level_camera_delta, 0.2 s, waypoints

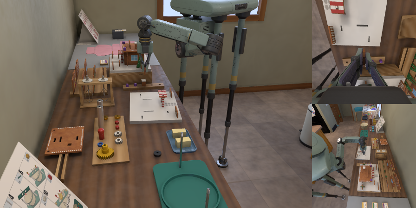R -59 512 1464, -1 100 0, -99 -1 -11, 5. Base. Camera 678, 0 45 89, 100 -1 0

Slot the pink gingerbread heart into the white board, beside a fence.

R600580440500503499495 B500500500
